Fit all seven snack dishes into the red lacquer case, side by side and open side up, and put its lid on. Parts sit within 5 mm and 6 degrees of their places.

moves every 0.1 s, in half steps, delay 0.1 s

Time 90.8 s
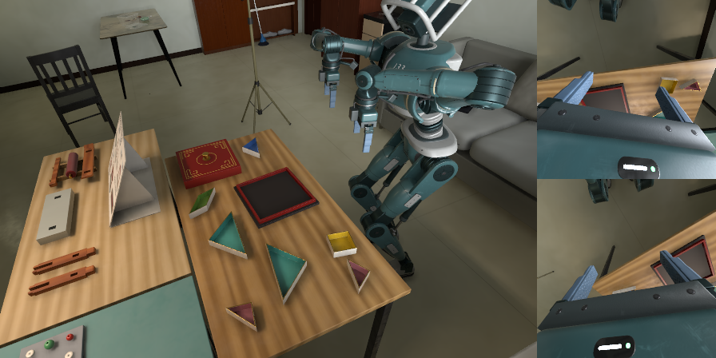C539 R551647550500600500501500400110e551609623 L567649475500600500502500400110e620585424

hold
L499500497
L499502488500494500500
L497506472501486503500
L495510458500478504500
L494518446500472504500e524562472
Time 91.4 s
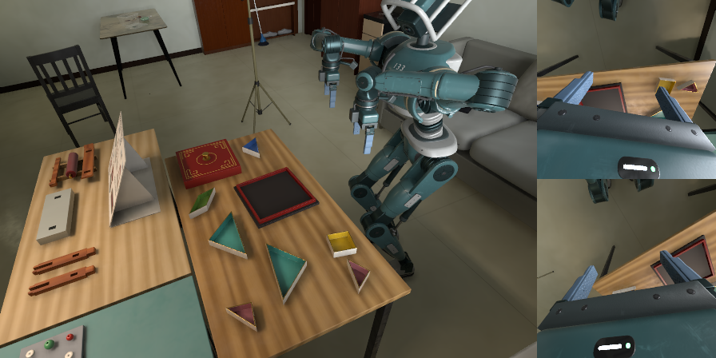C539 R551647550500600500501500400110e551609623 L566650472499600500506500400110e622588422

L494528442501468503500e521582468
L494538442502466501500e516594470
L494546451501466498500e506598477
L492552465501468498500e497602483
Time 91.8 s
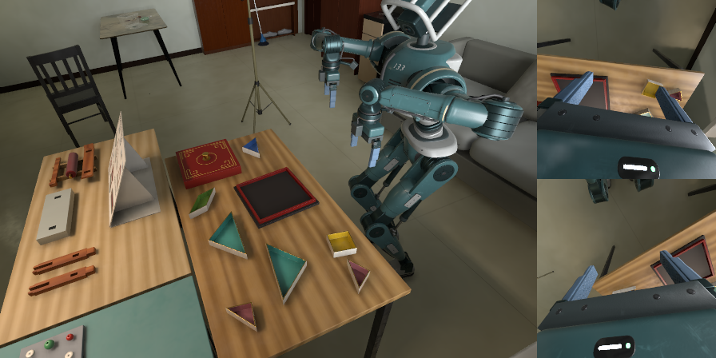C539 R551647550500600500501500400110e551609623 L565655461497600501528502404110e627604416

L488556479499472497500e489600490
L486550491499478497500e477588498
L487546500498484495500e472576503
L486534507497490497500e471560506
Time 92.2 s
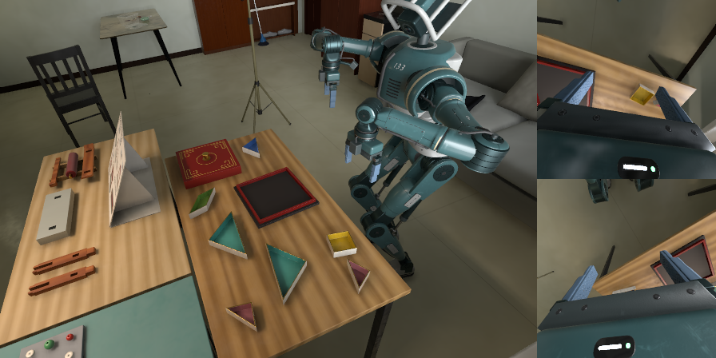C539 R551647550500600500501500400110e551609623 L562666456498600501547502412110e624625414

L488524508498494499500e480542506
L494512504498496499500e487524505
L499504502e492510503
L499500502500500500500
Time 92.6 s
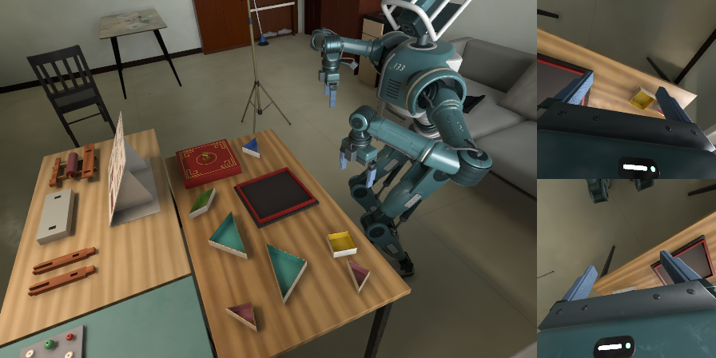C539 R551647550500600500501500400110e551609623 L560671457500600500552500415110e619634415

hold
hold
R500502500 L500502500
R500510500e500510500 L500512500e503510499
R500528500e500528500 L500526500e500526500
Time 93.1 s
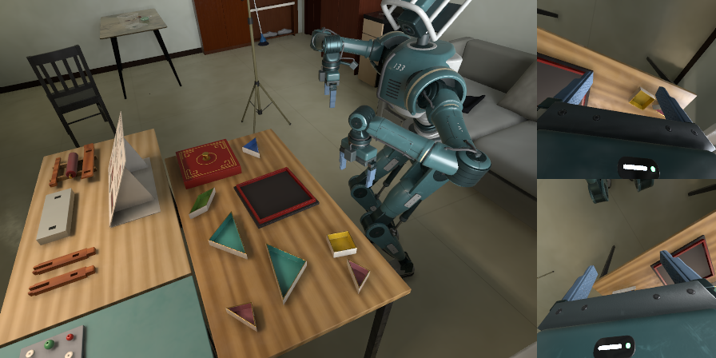C539 R551647550500600500501500400110e551609623 L559671458500600500552500415110e619635415

R500544500e500542500 L500542500e503538499
R500552500e499548502 L500552500e504540500
R500546500e499542502 L500546500e503536499
R500540500e500538500 L500540500e500536500
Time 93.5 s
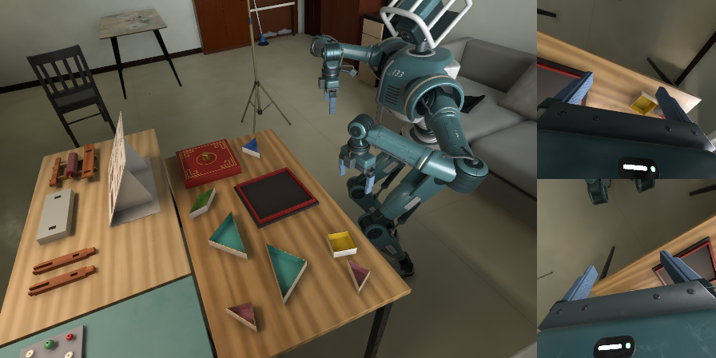C539 R551655550500600500502500400110e551616623 L559680458500600500552500415110e619641415

R500536500e500538500 L501536498e500538500
R500534500e500538500 L501536498e500540500
R500526500e501532498 L500526500e496542500
hold
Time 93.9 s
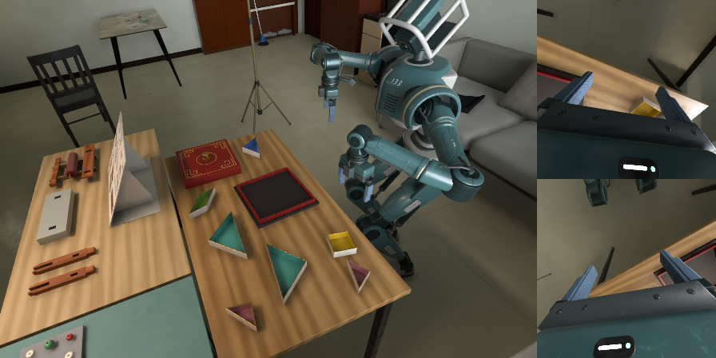C539 R551664550500600500501500400110e551625623 L560688457500600500552500415110e620649415

hold
hold
hold
hold
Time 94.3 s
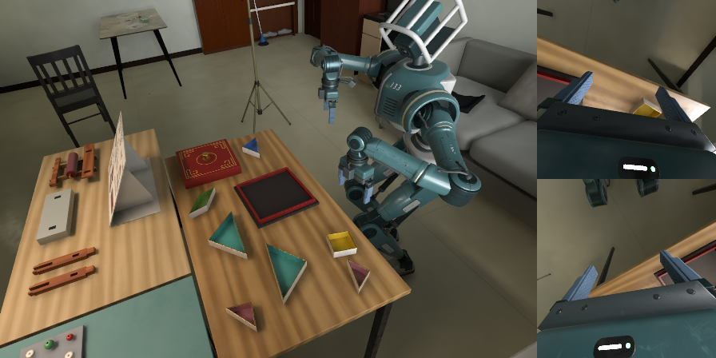C539 R551665550500600500501500400110e551627623 L560689458500600500552500415110e619652415

B501501501
B507503505
B517508513
B528514521
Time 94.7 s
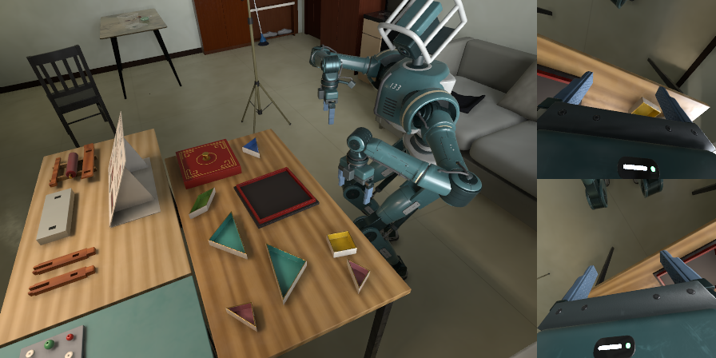C539 R549665549500600500502500400110e550627622 L559689456500600500553500415110e619652414

B537519528
B545523534
B552527539
B556530543
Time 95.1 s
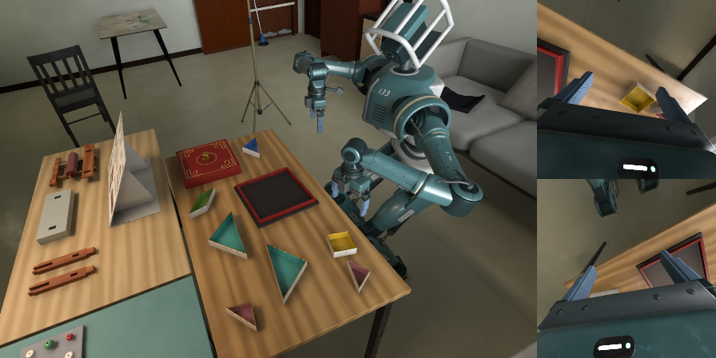C539 R533665532500600500511500401110e530627607 L551689440500600500560500420110e615652405

B559531546
B559531546
B558531545
B554529541
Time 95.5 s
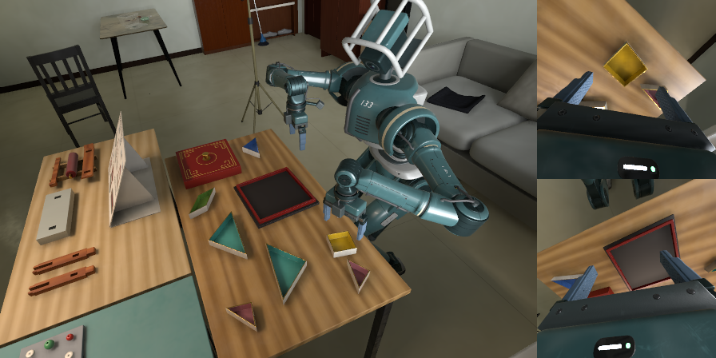C539 R512665503500600500524500403110e499627578 L542689415500600500570500429110e610652389

B549526538
B542521532
B533517526
B524512518
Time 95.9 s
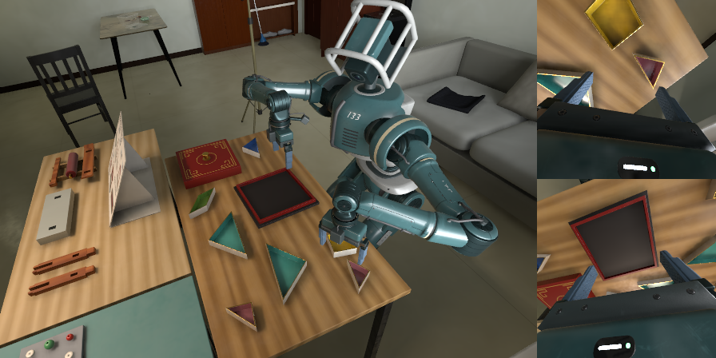C539 R498665478500600501535501406110e476627549 L537690394500600500578500437110e608652375

B514507510
hold
hold
hold
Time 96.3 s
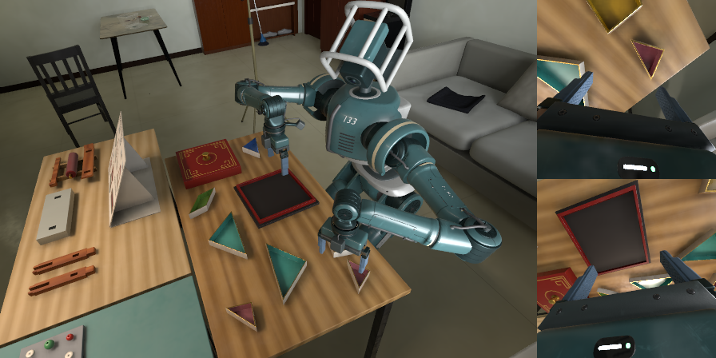C539 R495665472500600500537500407110e469627540 L536689388500600500579500439110e607652370

hold
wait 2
E499500
E483500
E456500
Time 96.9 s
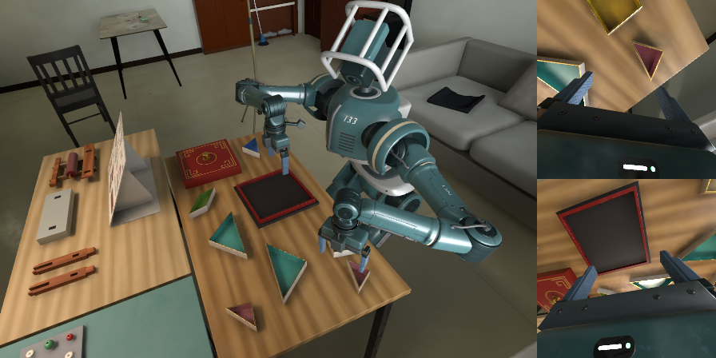C539 R495665472500600500537500407110e469627540 L536689389500600500579500439110e607652370

E428500
E414500
E424500
hold
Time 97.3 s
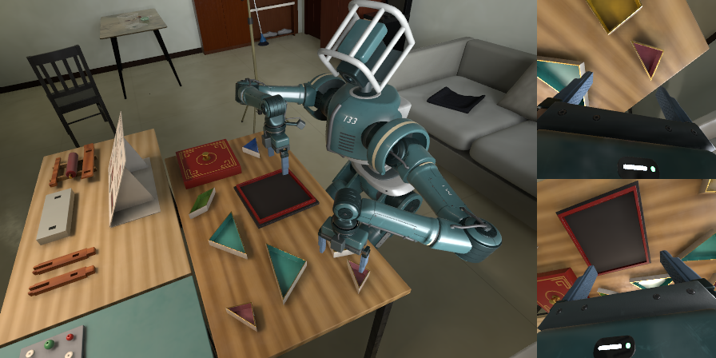C539 R495665472500600500537500407110e469627540 L536689389500600500579500439110e607652370

hold
hold
hold
hold
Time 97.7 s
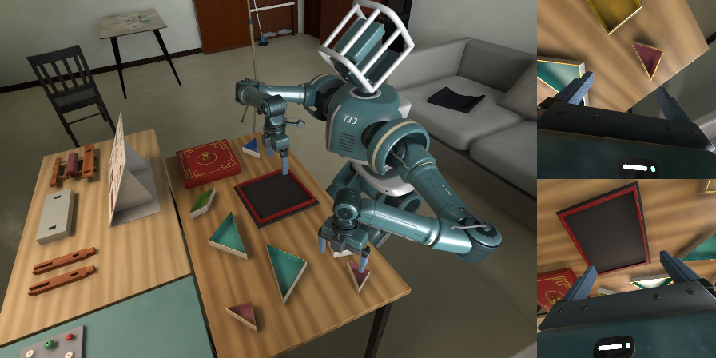C539 R495665472500600500537500407110e469627540 L536689389500600500579500439110e607652370

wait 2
R492506520500506500460e499488528 L517504496500500500460
R482510543500514500460e499482556 L535508493500500500460
R477514560500520500460e497494570 L549510492497500501460e560322529
R474518569500522500460e498508577 L554512490499500502460e549342544
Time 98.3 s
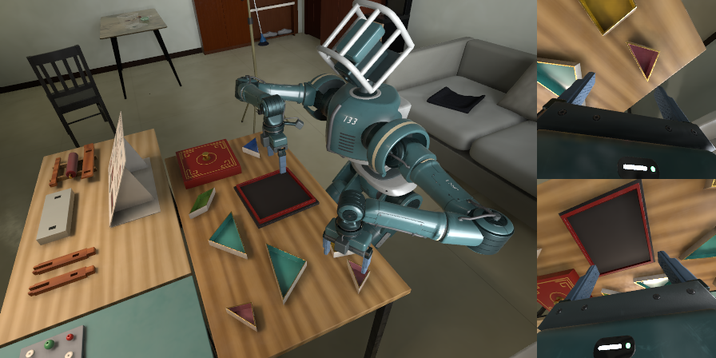C539 R493666476500600500532500405099e469625546 L540691388500600500579500439099e613640371

R468522578500526500460 L557518487499498502460e543388548
R463522589500528500460 L557524489500498500460e533426542
R461524594500530500460 L542526493500500500460
R461524594500532500461 L524524495500500500461
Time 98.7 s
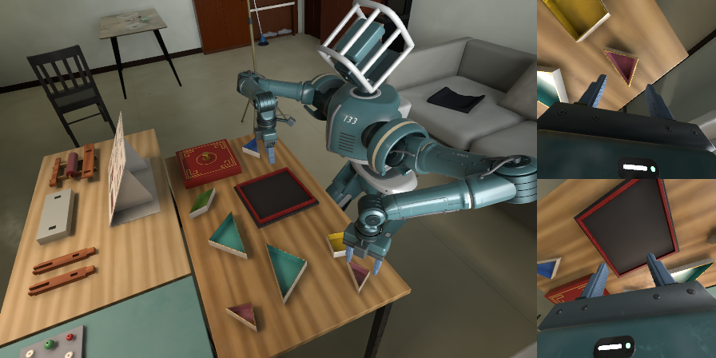C539 R486671495500600500512500401058e471629571 L553696386500600500580500439058e623612381

R460524596502532501500 L512516498
R462524597502530501500
R462526597500530500500 L500502500
R460526596500532500500
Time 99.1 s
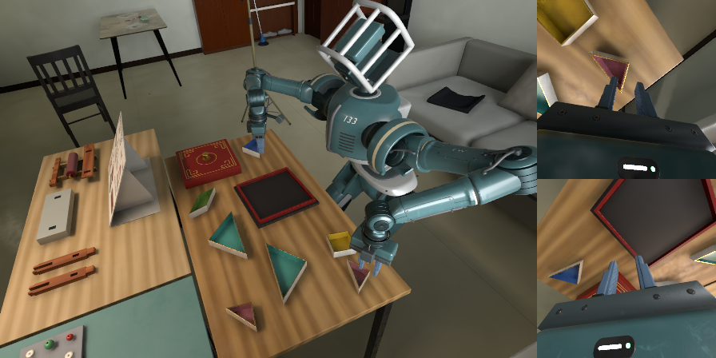C539 R479676513499600500491500400027e477633587 L555698386500600500579500439027e624612382

R460524596501532498500
R460524596503532499500
R460524596502530501500
R462524597500530500500
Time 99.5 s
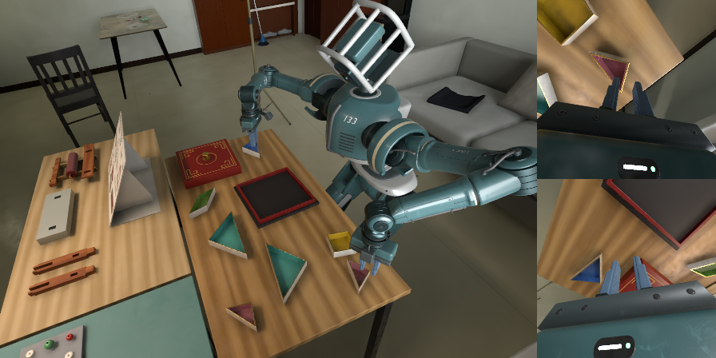C539 R470681534500600500468500405024e490638606 L555699385500600500579500439024e623612381

R462528597500532500500
R462532592500530500500
R467540580502526501500
R475550561501520503500
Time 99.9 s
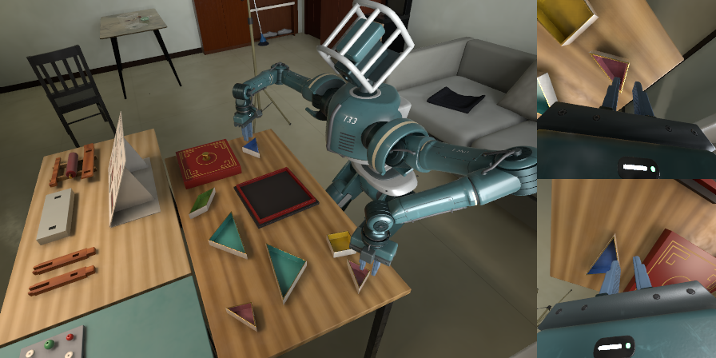C539 R462687555501600500448500415024e504640616 L555699385500600500579500439024e623612381

R485552537502512501500
R493542517500506500500
R496526505
hold
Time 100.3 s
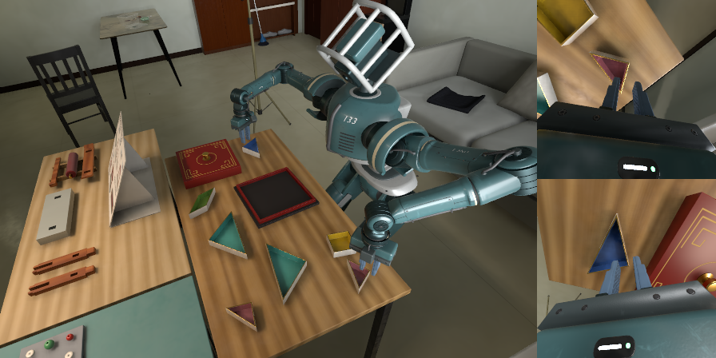C539 R459697564500600500439500421024e509641619 L555698385500600500579500439024e623612381

hold
hold
hold
L499518502500502500500
L498534504500504500500
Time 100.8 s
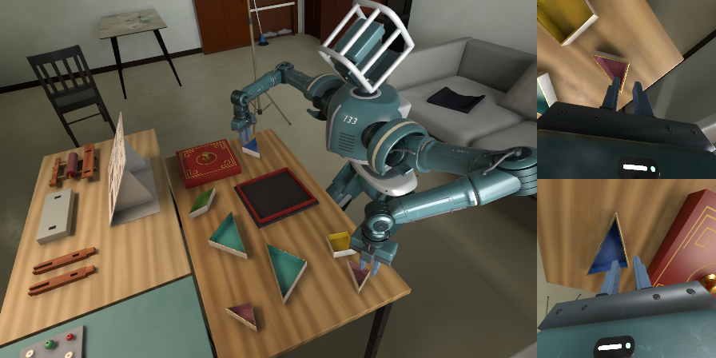C539 R459699564500600500439500421024e509641619 L555699385500600500579500439024e623612381

L498544504500504500500
L499544502
L502540501
L500530500
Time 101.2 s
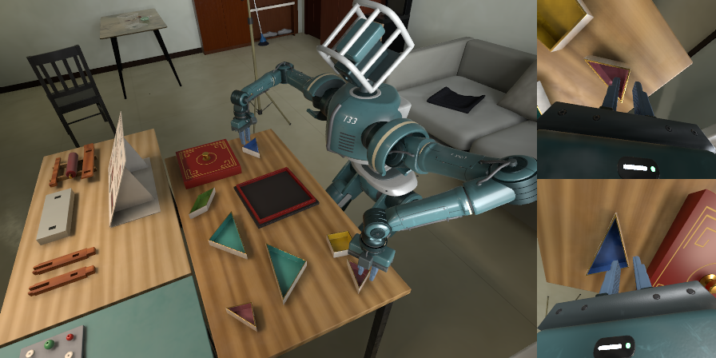C539 R459698564500600500439500421024e509641619 L555707386500600500578500438024e621616378

hold
L500504500
hold
L500500500500500500476
hold
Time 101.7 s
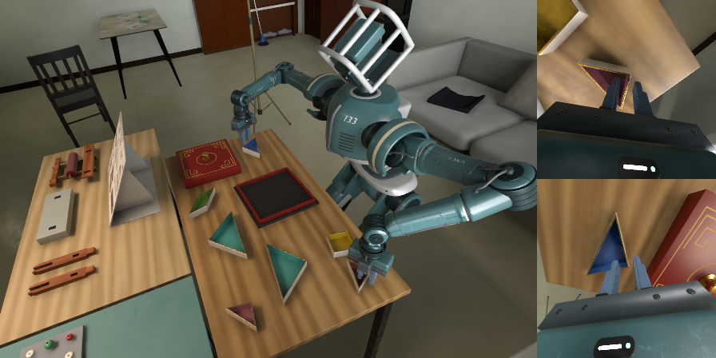C539 R459698564500600500439500421024e509641619 L555711386500600500578500438024e620619377

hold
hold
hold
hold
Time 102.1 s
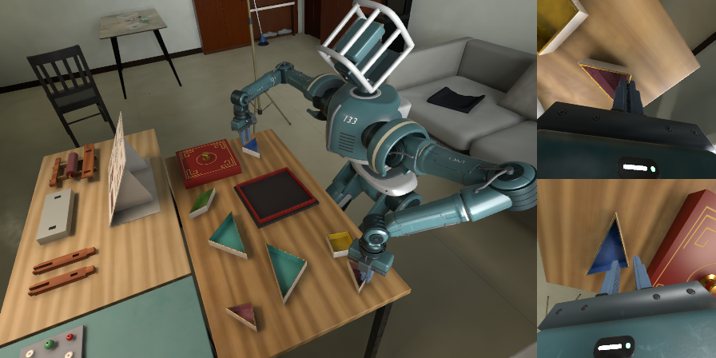C539 R459698564500600500439500421024e509641619 L555711386500600500578500438003e620619377

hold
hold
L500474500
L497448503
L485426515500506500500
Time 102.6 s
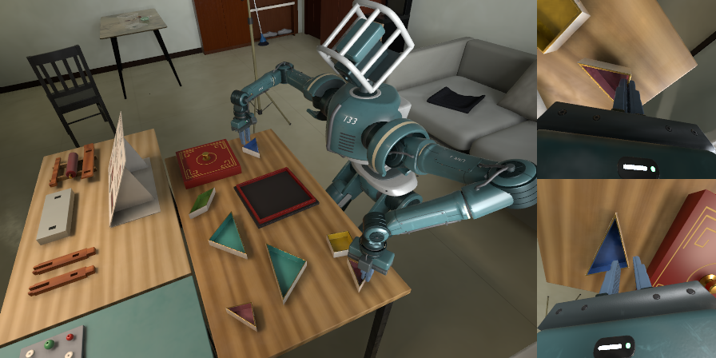C539 R459698564500600500439500421024e509641619 L555707386500600500578500438002e620617378

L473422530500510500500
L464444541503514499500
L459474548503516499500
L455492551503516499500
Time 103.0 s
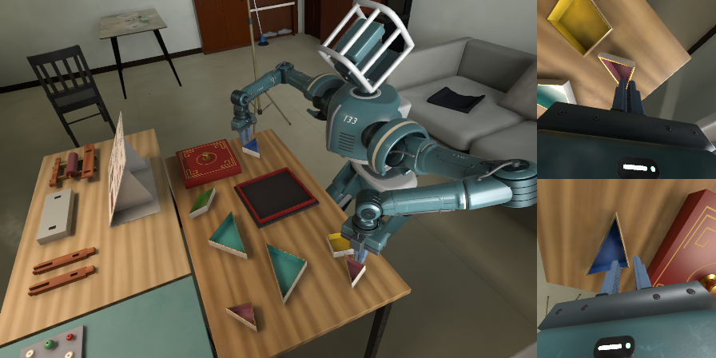C539 R459698564500600500439500421024e509641619 L549694393500600500573500431000e621617378

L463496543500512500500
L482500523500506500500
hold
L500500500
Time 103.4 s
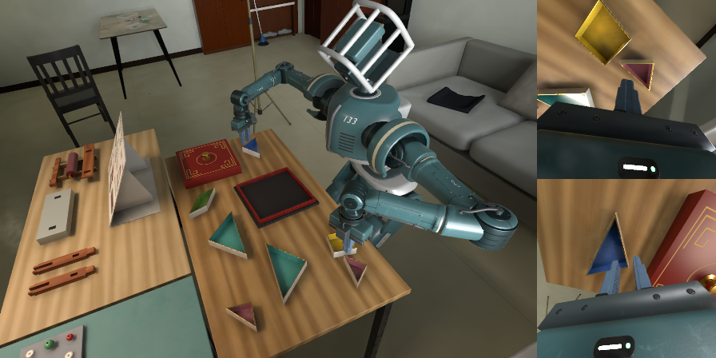C539 R459698564500600500439500421024e509641619 L543693399500600500568500426000e613642371

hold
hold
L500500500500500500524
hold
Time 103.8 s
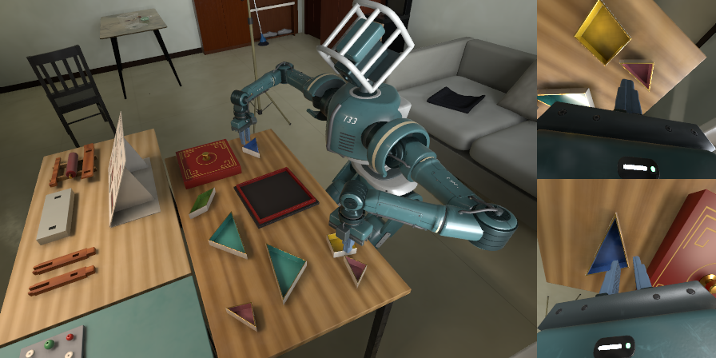C539 R459698564500600500439500421024e509641619 L543693399500600500568500426000e612643371

hold
hold
hold
hold
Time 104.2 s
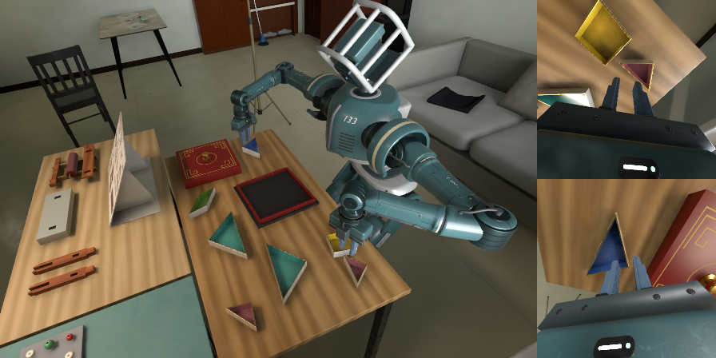C539 R459698564500600500439500421024e509641619 L543693399500600500568500426024e612643371

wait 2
L510502491500494500500
L520504482500488500500
L530504474500480500500
L536508470499476502500
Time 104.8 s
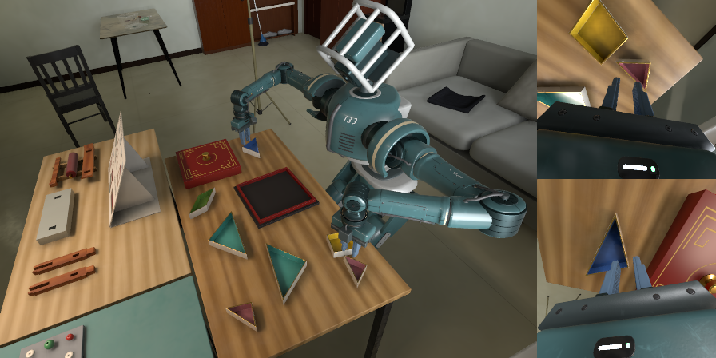C539 R459698564500600500439500421024e509641619 L545693398501600500571500429024e615630372

L537512468499476502500
L535514473500480500500
L524518479500484500500
L515518489
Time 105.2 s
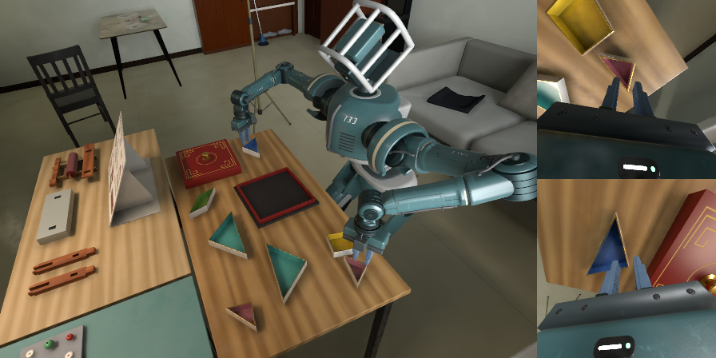C539 R459698564500600500439500421024e509641619 L553696392500600500581500442024e621613380

L506512496500496500500
L503504499
hold
hold
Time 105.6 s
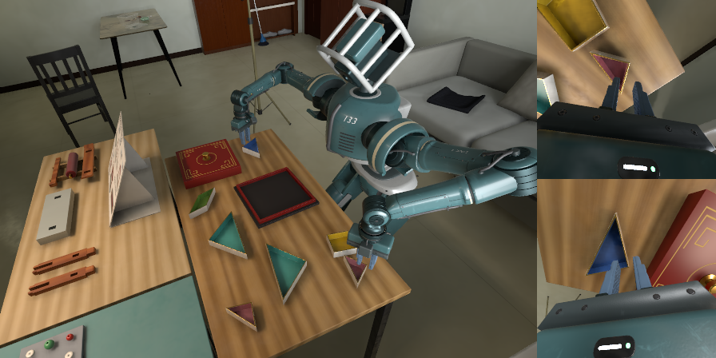C539 R459698564500600500439500421024e509641619 L554699390500600500584500446024e622612381

hold
L499518502498502499500
L498536504498504499500
L500544504500504500500
L501544503
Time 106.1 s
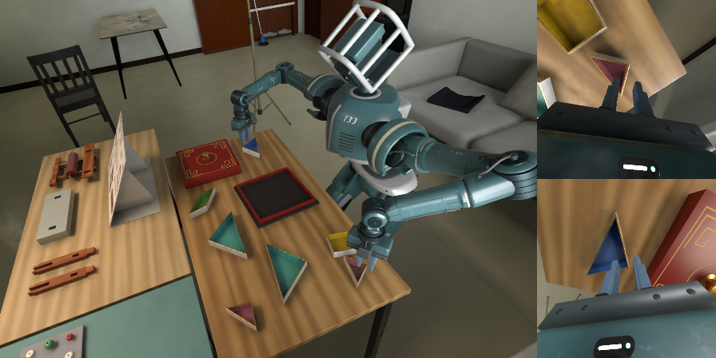C539 R459698564500600500439500421024e509641619 L554702391500600500583500444024e621614379

L500538500
L500530500
L500516500
hold
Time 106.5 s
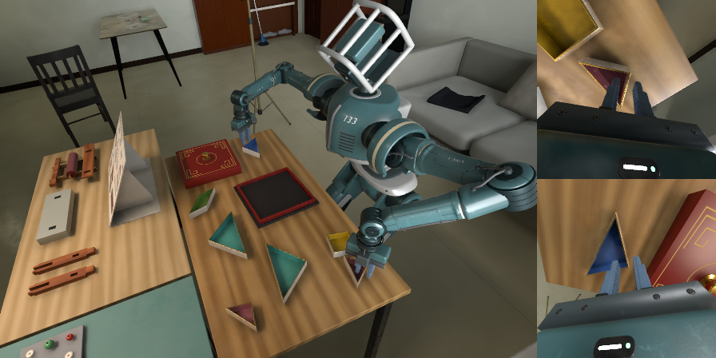C539 R459698564500600500439500421024e509641619 L554710391500600500583500444024e619619376

hold
L500498500500500500476
hold
L500500500
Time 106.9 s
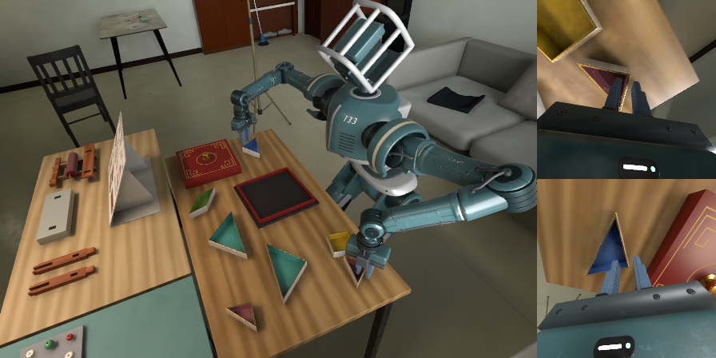C539 R459698564500600500439500421024e509641619 L554711391500600500583500444014e619619376

hold
hold
hold
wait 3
Le512522498
